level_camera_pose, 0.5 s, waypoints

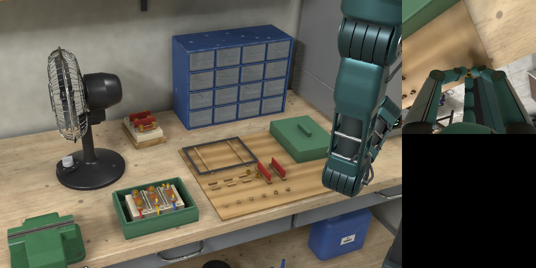R 440 793 1078, 0 100 0, 80 0 -61, 10, tips 0 -13 152, 11 6 152, -12 7 152. Base. Camera 833, 1 53 85, 100 -2 0
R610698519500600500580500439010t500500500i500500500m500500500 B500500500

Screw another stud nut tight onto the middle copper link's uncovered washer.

R605684518500600500579500438000t500505497i493496496m508495497
